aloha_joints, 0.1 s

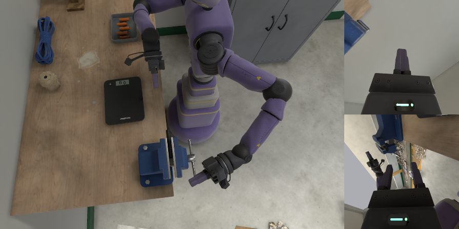R joints 78 10 -76 117 -115 51 -74, 252 185 1022, 0 84 -55, 0 -55 -84, 41. L joints 81 142 -103 99 49 32 2, 165 564 1076, 93 38 -1, -27 68 68, 0. Torso joints 346. Camera 229 597 1761, -3 -35 -93, -99 11 -1
[1.418, 2.479, -1.797, 1.730, 0.852, 0.561, 0.027, 0.00, 1.361, 0.181, -1.334, 2.048, -2.012, 0.893, -1.284, 0.60, 0.346]

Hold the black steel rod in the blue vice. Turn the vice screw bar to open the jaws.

[1.371, 2.533, -1.910, 1.717, 0.716, 0.801, 0.026, 0.01, 1.203, 0.119, -1.376, 2.015, -2.240, 0.750, -1.259, 0.60, 0.346]
